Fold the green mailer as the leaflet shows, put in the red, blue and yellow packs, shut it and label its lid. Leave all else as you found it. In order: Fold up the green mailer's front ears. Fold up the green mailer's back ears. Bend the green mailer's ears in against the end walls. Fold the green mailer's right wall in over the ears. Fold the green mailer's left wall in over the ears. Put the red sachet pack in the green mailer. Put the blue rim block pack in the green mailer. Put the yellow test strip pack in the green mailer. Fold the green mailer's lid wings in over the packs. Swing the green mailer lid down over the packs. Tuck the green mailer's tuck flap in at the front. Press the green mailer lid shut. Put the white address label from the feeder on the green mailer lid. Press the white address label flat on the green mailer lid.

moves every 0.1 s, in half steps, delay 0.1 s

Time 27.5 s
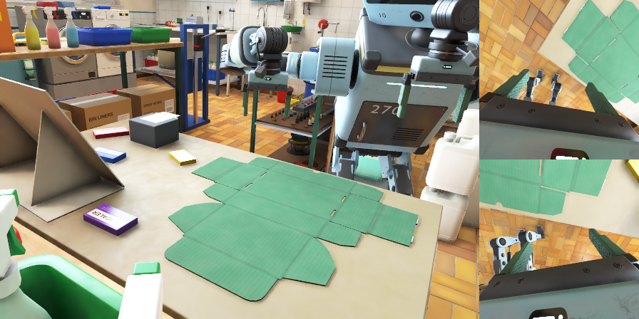C522 R521571503499600500401499513110e495539572 L608549439500600500401500512110e682505455

hold
B501498495
B502492484
B504485468
B506478453
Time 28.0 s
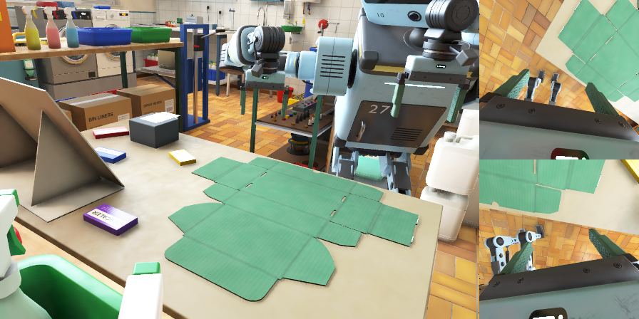C522 R515570508499600500402499518110e493539578 L599549440499600501401499517110e674505453

B508473441
B508469434
B508468431
B508468432
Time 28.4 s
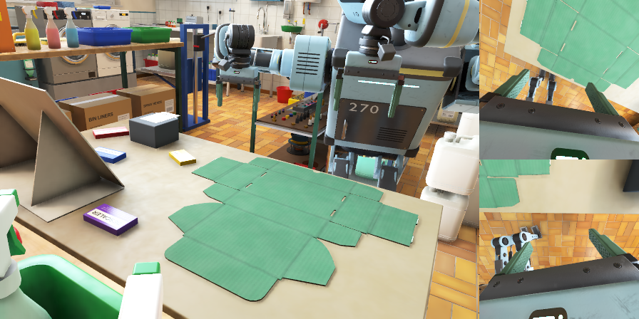C522 R497571528499600500406499534110e487539597 L568549447500600501406500533110e649505448

B508471437
B507475446
B505481458
B503488473
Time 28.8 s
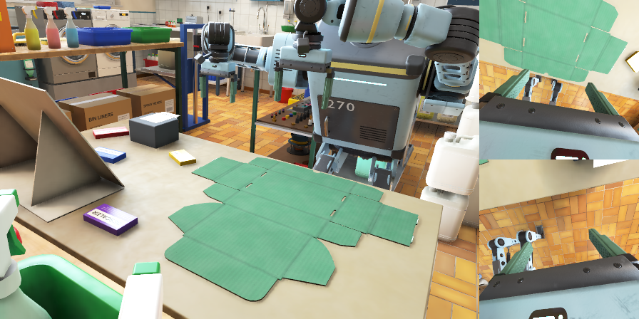C522 R480571555500600500414500551110e484539629 L534549463500600500414500551110e609505447

B501495489
hold
hold
hold
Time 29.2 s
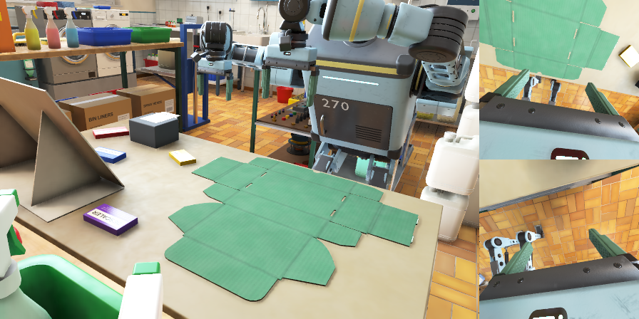C522 R479571558499600500415499553110e484539632 L532549464500600500415500552110e606505448

hold
hold
hold
R509502492484506489478 L510502502514484498478
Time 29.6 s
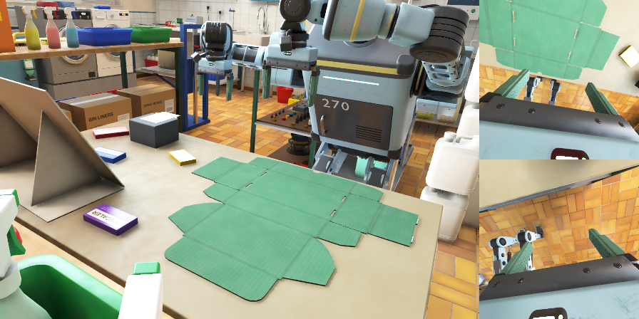C522 R479571558499600500415499553110e484539632 L532549464500600501415500552110e606505448

R518504481467512479500 L522506506533468495500
R529502466447516468500 L534508507549452492500
R537498449432516460500 L539508509560442487500
R538488436426514456500 L539506509566438482500
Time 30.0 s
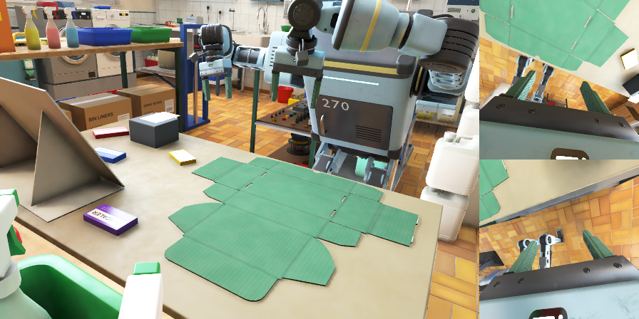C522 R484571551518591464425537555088e496545641 L538550466501594534402494520088e613513440

R535478426424510455500e552546530 L537504506567438479500e562558451
R531468417424508456500 L533504501568438477500e571558458
R530462413425506458500 L532504499568440475500
R528462409430502459500 L526504495567442473500
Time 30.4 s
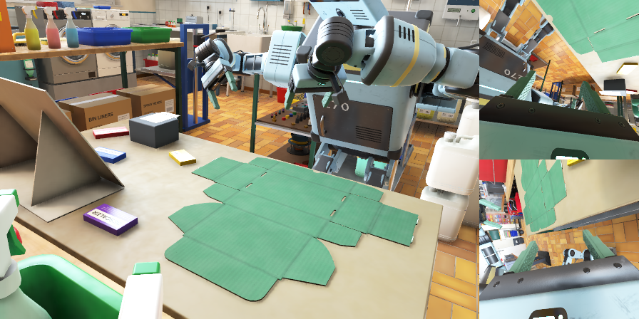C522 R491566534538548421446581524088e503556645 L546551466490567574404514474088e627526430

R528466409438500462500 L523506492566446471500
R532474412453496466500 L519506489561452474500
R537484419467490473500e446524447 L517506488554456474500
R540490426476486480500e440510441 L514506487552458475500
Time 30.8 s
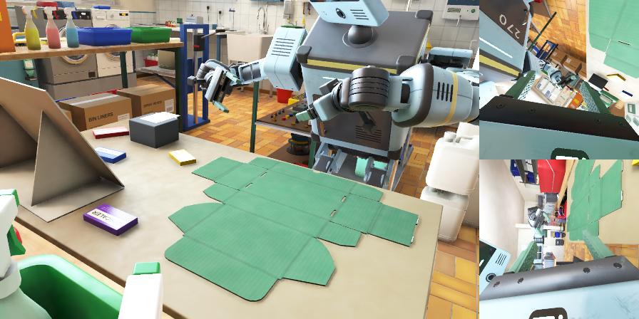C522 R498560514547506412468594490088e495566636 L550552464469533589425549455088e643540426

R543496433486484487500e439500439 L510510487549460477500
R546500441492482492500e438488437 L507510486544464476500
R543502449498482494500 L507508486541466478500
R536504463502482499500 L505508487534472483500
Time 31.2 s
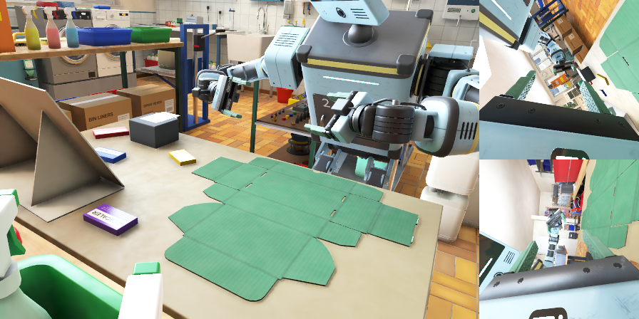C522 R506560501558496419477595479088e482564623 L552554461448511584450576459088e656548426

R528504475506484504500 L503506488527478486500
R524504479507486506500 L502506490524480485500e530504504
R524504481507486506500e474484461 L500508491524480485500
R524502481507484506500e478498459 L502506488525478487500
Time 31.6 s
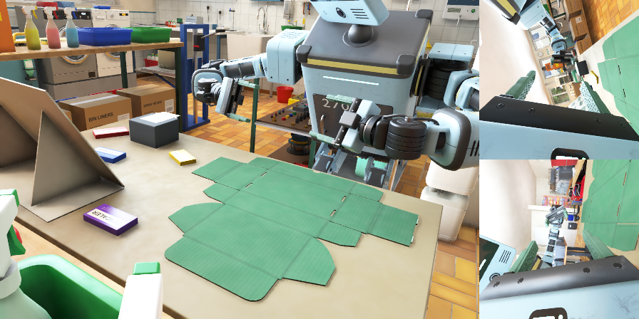C522 R511561496566500425477595480088e476559616 L552555459437503577464587467088e662550427

R521504482513482510500e479502457 L503508486530474483500
R518504486519482514500e482506453 L501510482534472479500
R519504488522480515500e485514450 L501512482536470478500
R517508488527480517500e485518441 L501512478539466474500
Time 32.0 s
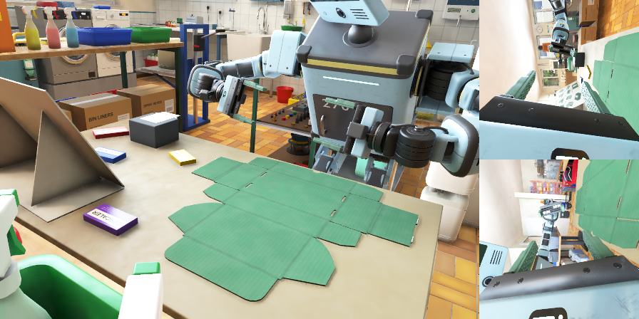C522 R516562492576516437471595489088e470561604 L552558455420496561485598486088e672552429

R514512487536482522500e483510431 L503514472546460469500
R514518487545486528500e481500421 L504518470551456467500
R514528487553490536500 L505520467554452464500
R516540487557496541500 L506524465558450462500
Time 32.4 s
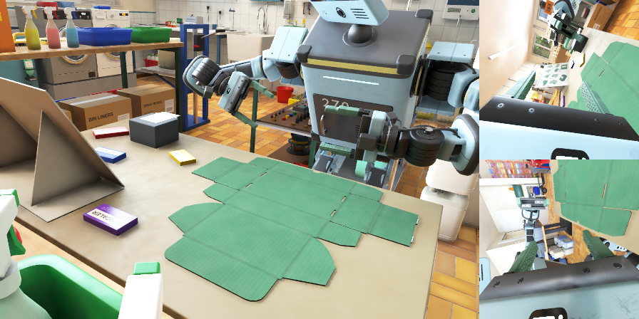C522 R519565490577543453457589511088e467562592 L553561449406500535506598517088e679551431

R513550486558504549500 L510526463559450461500
R510556487556508559500 L515528465560450459500
R505562491551514567500 L521528467560448459500
R498564494542518571500 L526532469561446460500
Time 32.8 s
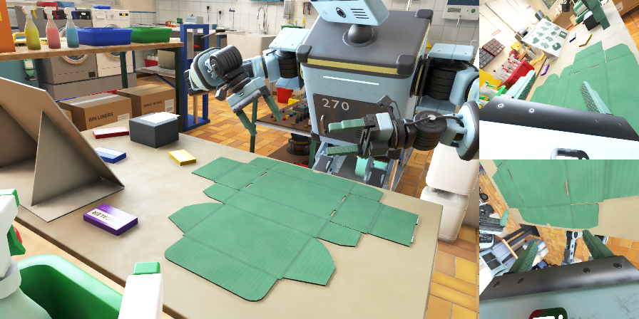C522 R521578487545588482428547550088e466557561 L556567441403526499518571568088e685544432

R489558500530516570500 L530534474561444460500
R486546502521512558500e518470427 L534534479559444461500
R490526502511508535500e509476461 L537534484560442463500
L541532489560440463500
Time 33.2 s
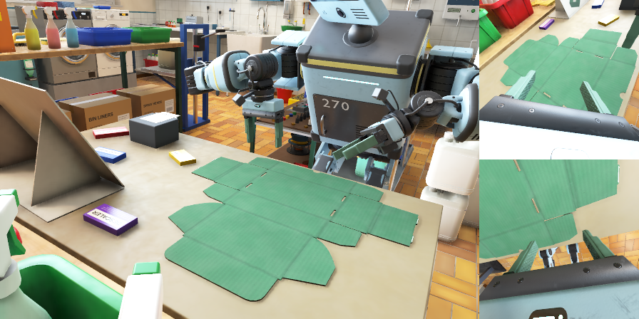C522 R519588487506600497422507562088e468553547 L562574437417553482501534594088e683541431

L543532499558438462500
L545532504556436463500e460474487
R500500500500500500500 L547530512554434464500
L549530518553434462500
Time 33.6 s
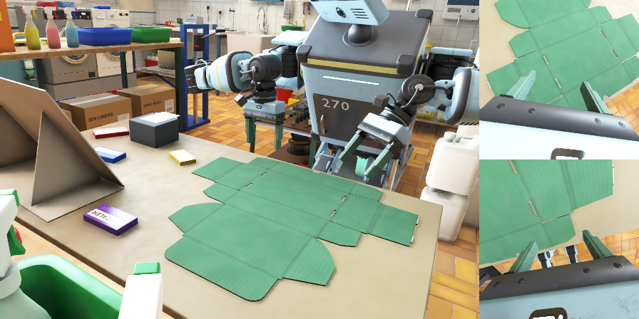C522 R519588487504600497422505563088e469552545 L572581436447582479460498592088e676537429

L548528525550434459500
L547524532545434459500
L541520534538440462500e462488493
R500504500 L532520530531452465500
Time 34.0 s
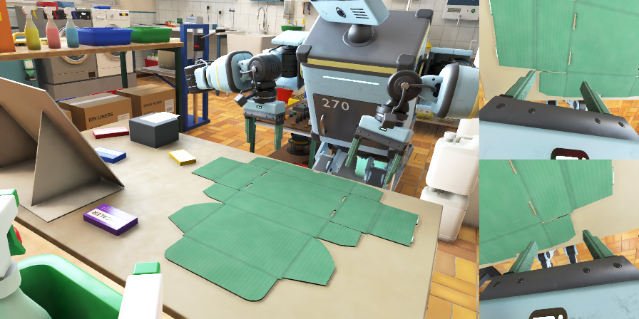C522 R519588487504600497422505563088e469552545 L583587443486599496416490553088e666533426

R500528500e497502508 L519536518517472479500
R500554500e497512512 L507556506506490493500
R500558500 L503560501
R500552500 L500552500
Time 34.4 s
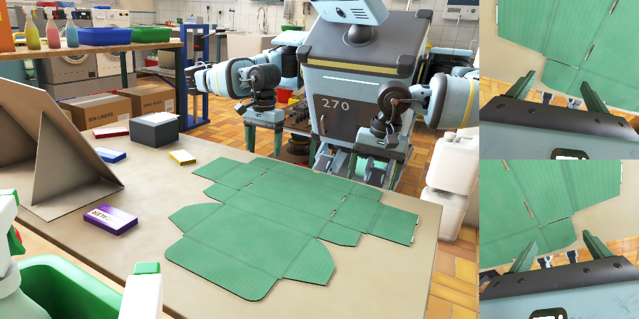C522 R519596487504600497422505563088e469553546 L586595446496600503409495541088e663536426

R500540500 L498540501
R500530500 L498530501
R500516500 L499518498
hold
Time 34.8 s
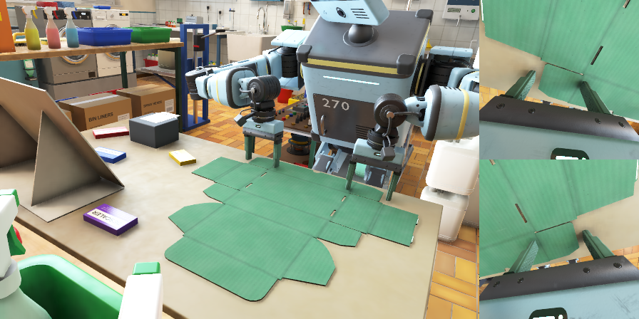C522 R519602487503600497422504563088e469557547 L586601446496600501409496541088e662540426

hold
hold
hold
R506510493 L491512504
R510506489 L484506509
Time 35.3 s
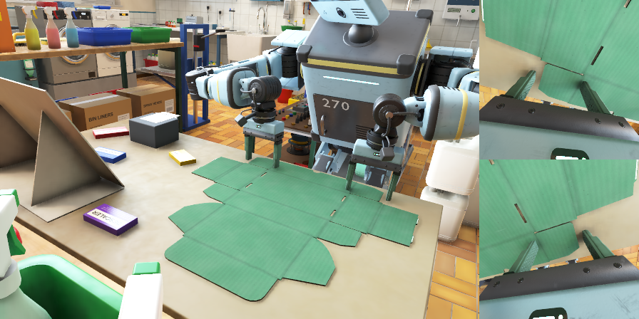C522 R519602487502600498422503563088e470557546 L586601446497600502409497541088e661540426

R515504485 L480506513
R518504486 L480504513
R513502490 L486502508
R510498493 L492498506
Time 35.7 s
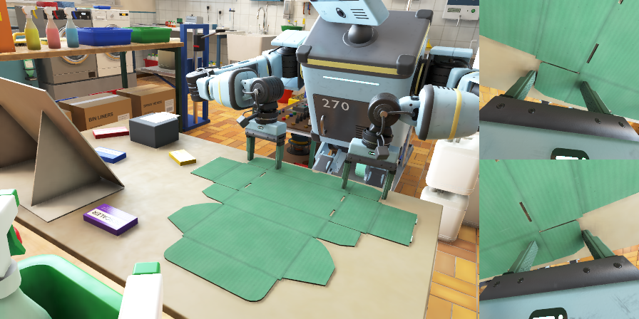C522 R521602485502600499423502563089e470557544 L583601447497600502409497542089e658540425

R508488494 L493490503
R508478494499498494500 L493478503505500502500
R511472495510498487500 L492472506515500495500e487484499
R514470492522498480500 L488472507526502491500
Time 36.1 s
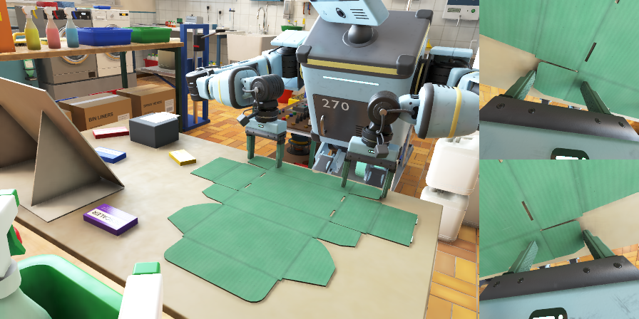C522 R521599485504600500422503562089e471556543 L583599447498600504409497542089e658538425

R518468490526498474500 L484470509535502491500
R521466489523496468500 L480466513540504496500
R528464488509490461500 L477462518539510509500
R532462488492484457491 L475462522533516527491
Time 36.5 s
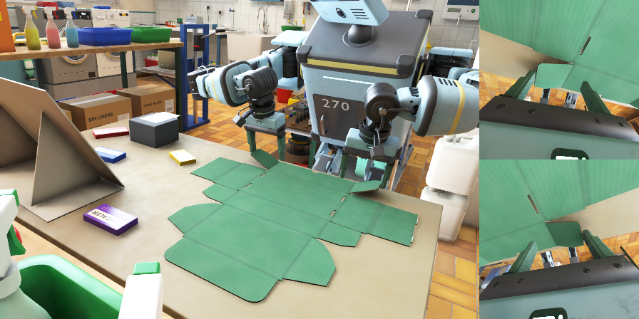C522 R523592484522596518421507561089e473555538 L581592449506596528410493543089e654539425

R534470488468488466500e485510535 L473472523514512546500
R532480488448498481486 L475482522491504554485
R535496489446508495500 L473494523478492549500
R537512486456514504487 L467512525475486537487e533504505
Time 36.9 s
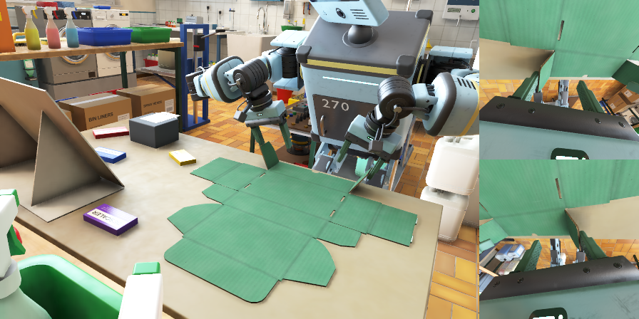C522 R530587481539592494421536550067e469558547 L576586454478592533420464549066e665542426

R539526479475510502500 L461526526485490522500
R542536475491504500491 L458536525495496509491
R542550475 L459550522
R534550479501500502515 L467550519499500498515
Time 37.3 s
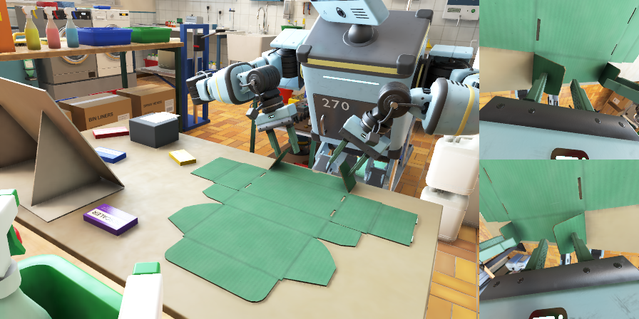C522 R539593476536591477423542548045e472564545 L567593459464591522423458548045e660546426

R510506493505500507500 L488508507497500493500
R486456508508500514500 L512458493492500486500
R467418514511500521500 L530416478489500479500e494430496
R454398514516500526528 L535394465485500476528e491412500
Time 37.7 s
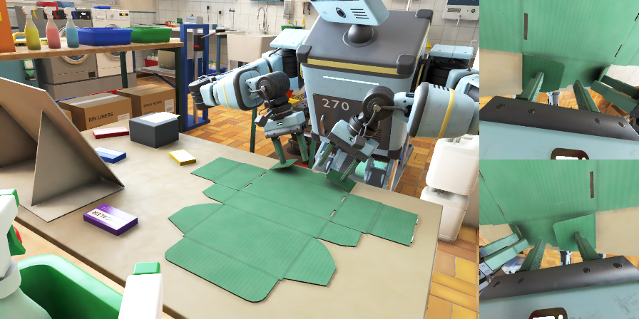C522 R539591475529594482420534550060e473558539 L566590460471594518420466549060e655539425

R429420487514500522500 L523420431486500478500
R408458453510500518500 L505460395489500481500
R395488428508498514500 L490488376494500485500
R396508421507498510500e510480478 L484506372495502489500
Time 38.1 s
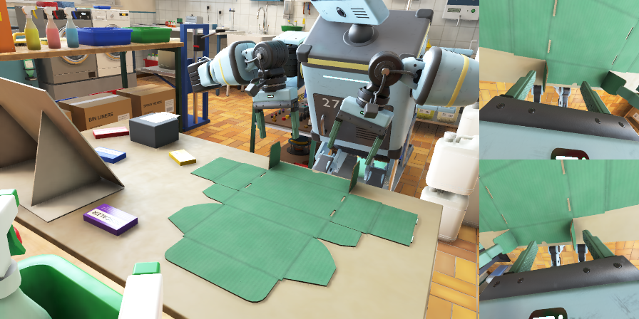C522 R523576470514599491416517552088e473547534 L569576442485598509416483552088e652530426

R401526418504496509500e513486475 L480524374493504490500
R407540416502494510500 L475540378492508492500
R416558417502490510500 L470560386493512494500e444522502
R428572420501486508500 L467572399493514494500e435524506
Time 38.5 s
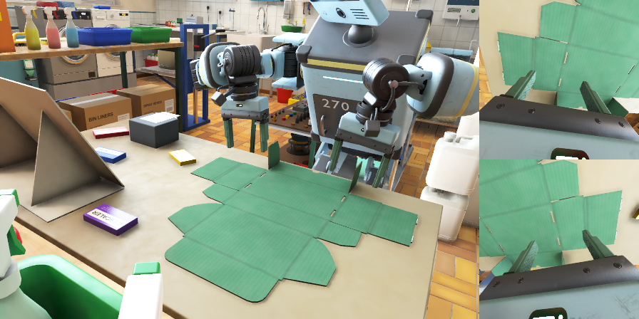C522 R501583454508600496414509549088e478546527 L564582416492600506418490556088e642534426

R444574437499488507500 L473574422494512496500
R461570456498492505500 L481570445495508498500
R481564476 L489564470497504499500
R493556490499498503500 L495554489
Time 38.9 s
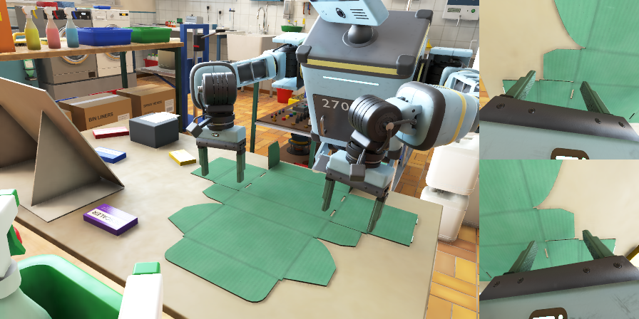C522 R490598442505600498410506543088e484550520 L559597401495600504422494562088e632541428

R498532496 L500532500
R502514499
hold
hold
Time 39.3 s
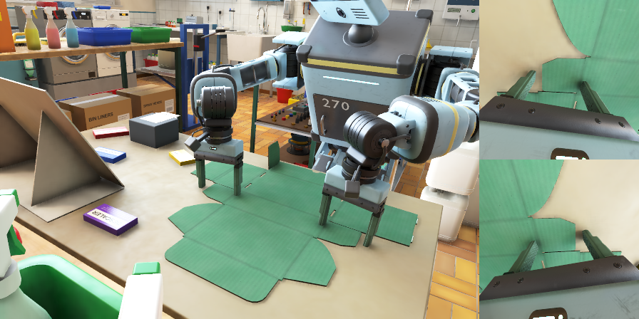C522 R490602442503600498409504542088e484551520 L558601400496600502422495562088e632542428

hold
R509510496498498496500 L490510507
R517506493 L481506512503498501500
R524506490 L477506517
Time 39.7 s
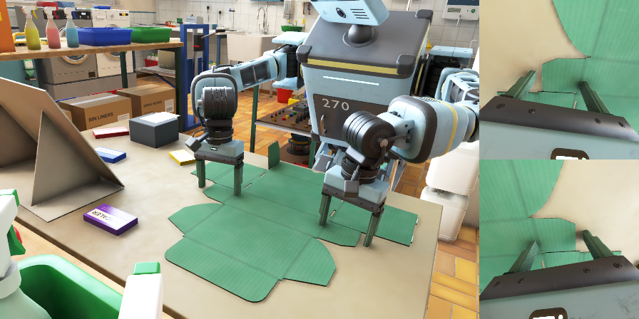C522 R490602442502600498409503542088e485551519 L558601401497600502422496562088e630542428

R524504490498498496500 L480504513
R517502493 L487502510
R510498493 L490498507
R511488495 L492488506
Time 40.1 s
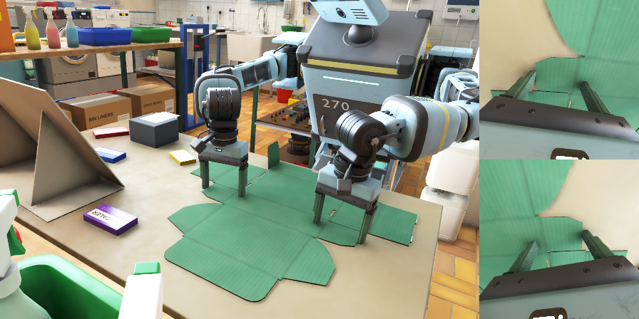C522 R492602441502600498409503542089e486551518 L556601402497600502421496561089e629542429

R511478495495498498500 L492478506500502504500
R513474494485498505500 L491472508488502512500e527478493
R515472494472500510500e469494533 L487472510476500519500
R520470491465500509500e463496545 L481470512473500527500
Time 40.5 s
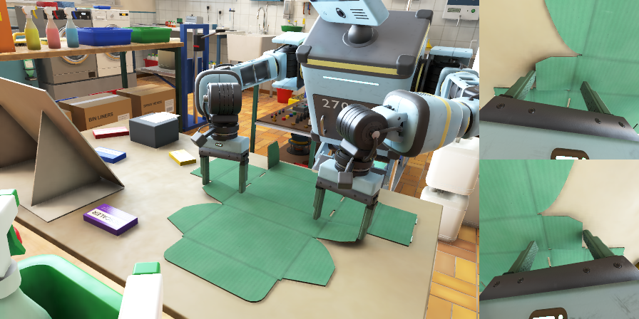C522 R493598440498600492409502542089e482550522 L555597402493600495421497561089e634538427

R524466490461502501500 L478466514477498532500
R526464484462510488500 L473464514491490539500
R529464481467514473491 L467462514508486543491
R530472478487510455500 L466472517532490534500
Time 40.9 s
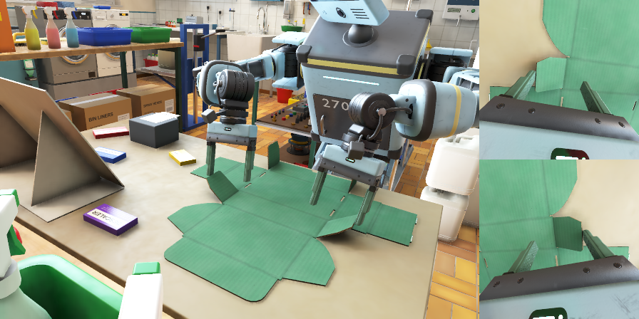C522 R496589438497594465412514545086e476551530 L552589404471594481419486557086e644538426

R525482478511502445486 L469484514552498519486
R528496475524492450500 L466498512554508505500
R535512474525486463488 L461512517546514495488
R540526476515490480500 L459526522526510495500
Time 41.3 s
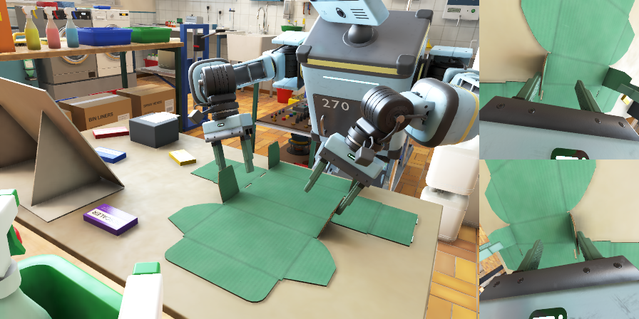C522 R502587433530591473422540548059e483552521 L544587407462591514422460548059e635542427

R542538477506496493491 L458538525508504499491
R541550478 L460550524e465518511
R535550480501500502505 L465550520500500500505
R512514493503500507500 L489508505495500493500
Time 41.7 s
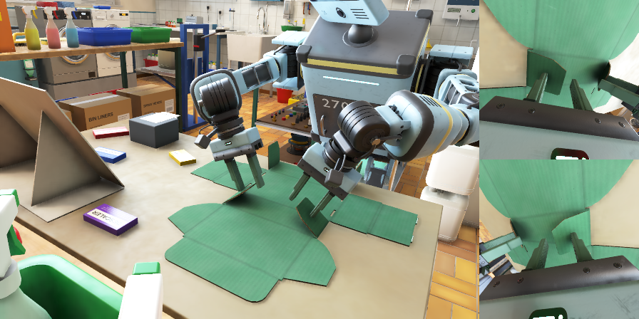C522 R511596428536591479422542547046e490556515 L536596413464591522423458547045e626546430

R487464506506500513500 L514458492492500486500
R470426515511500519500e493440494 L533416481488500481500
R468408527513500525530e492426492 L547396484483506477540
R499430544514500527500 L564414516476536480540
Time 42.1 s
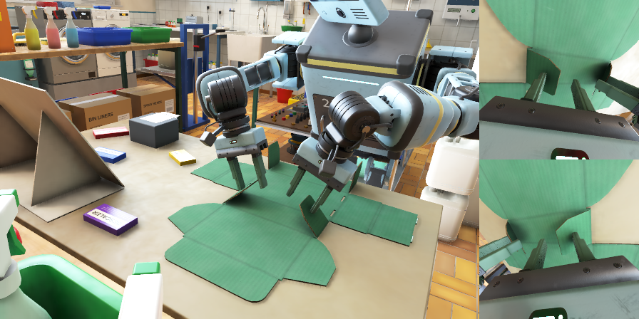C522 R509590429528595483419532549050e490549514 L538587411472595517419468549050e625540430

R537470560516500526532 L574448555471568484540e560456487
R565510564514500522500 L580476579470584487531e572472486
R576536561512500519500 L578492588472592490500e570480489
R576562550511500515500 L576500594474596491500e567486493
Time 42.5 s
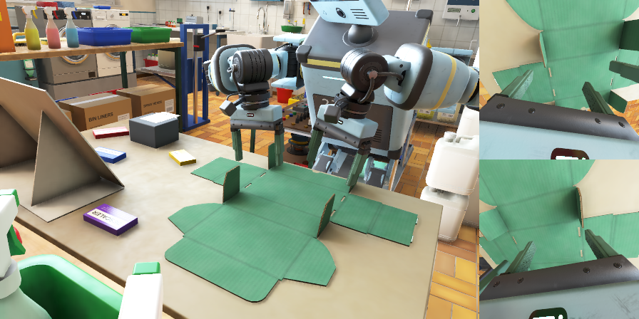C522 R517582441508600495415509552096e488544515 L556574423489599502453493588110e639528427

R569574538507500512500 L574500594474598491500e559486496
R548574525505500507500 L574502596474598490500e554486498
R528564514503500503500 L573506593474596490500
R511554506 L555542572478572494500
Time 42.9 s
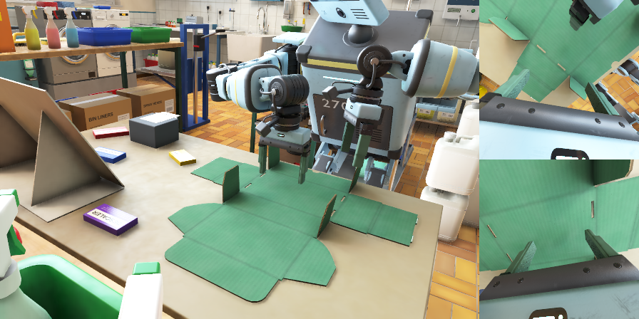C522 R530597448500600500415500552096e491551514 L572574443491599487523514596110e651525426

R503550501 L533586547486544497500
R498528496 L514594522491522500500
L503580507496508502500
L498546494
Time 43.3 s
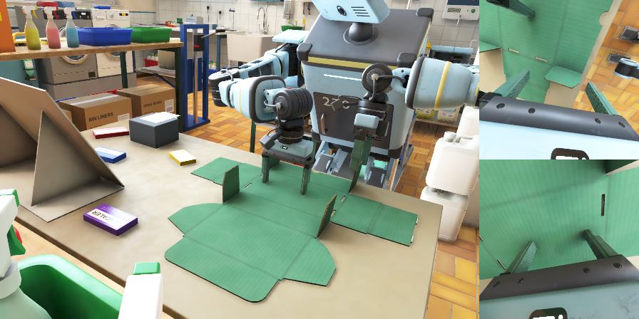C522 R531602449499600500415499552096e491553514 L579590452488597479550524583110e653535425

L494508487498500501500
L489472481494500502500e502474499
L489452479493500505500
L486446473492498506500
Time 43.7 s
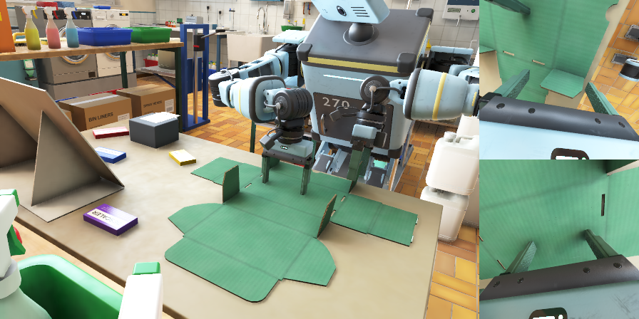C522 R531602449499600500415499552096e491553514 L577589449486596476550528582110e653532425

L483448466491498504500
L476456456493500503500
R499528498 L472464451493500505500
L470476446493500505500
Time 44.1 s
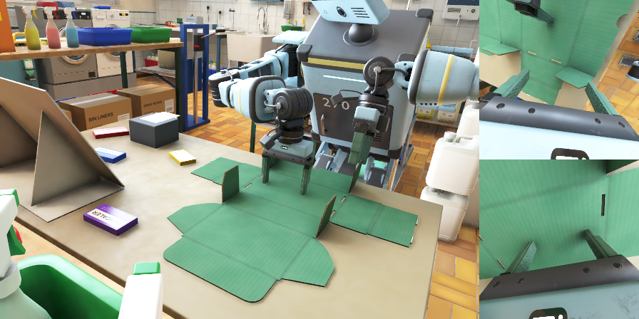C522 R531602449499600500415499552096e491553513 L574579442483594472549533581110e653527426

L466484443493500503500
L466496443494500502500
L467508444
L471518447e487506499
